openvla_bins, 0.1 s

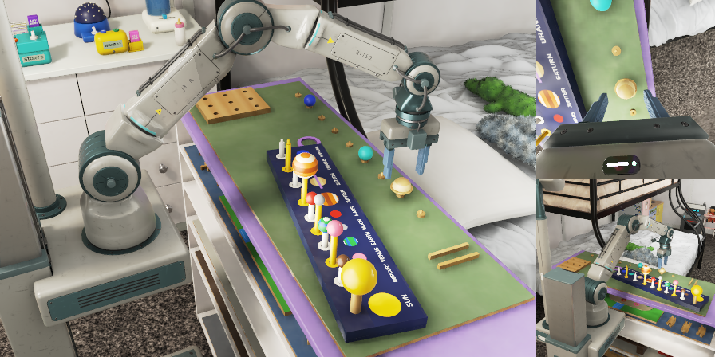R 294 -19 1243, 0 83 56, 97 -13 18, 64. Base. Camera 754, -1 -83 -56

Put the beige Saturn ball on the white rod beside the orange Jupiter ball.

128 136 134 128 128 128 149 128 128 128
